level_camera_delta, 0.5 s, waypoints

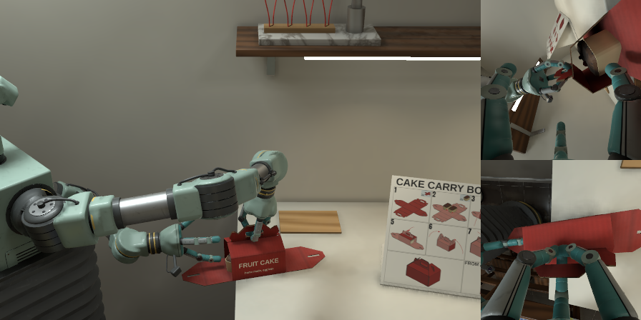R 33 1000 1392, -17 98 8, 88 19 -44, 0, tips 0 -9 146, 6 -2 144, -6 6 146. L -74 989 1372, 99 -6 12, 5 100 3, 142, tips 0 82 146, 71 -41 146, -72 -41 146. Base. Camera 1102, 0 48 88, 100 0 0

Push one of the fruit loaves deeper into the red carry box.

R500501500500500500539t500529479i467486470m533478467 L518510491497504500499t500501500i500500500m501500500 B500500500
